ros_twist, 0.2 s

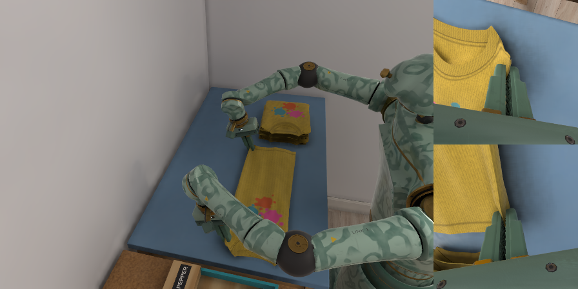R 592 -204 828, -34 -3 -94, 94 0 -34, 3. L 594 218 832, -32 5 -94, 95 0 -32, 3. Base. Camera 464 749 1614, 21 -75 -63, -97 -24 -3

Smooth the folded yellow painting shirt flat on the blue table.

right_twist: {linear: {x: 0.003, y: 0.000, z: -0.002}, angular: {x: -0.02, y: 0.04, z: 0.00}}
right_gripper: {position: 0.002}
left_twist: {linear: {x: 0.006, y: -0.002, z: -0.004}, angular: {x: -0.02, y: 0.03, z: 0.00}}
left_gripper: {position: 0.001}
cmd_vel: {linear: {x: 0.000, y: 0.000}, angular: {z: 0.00}}
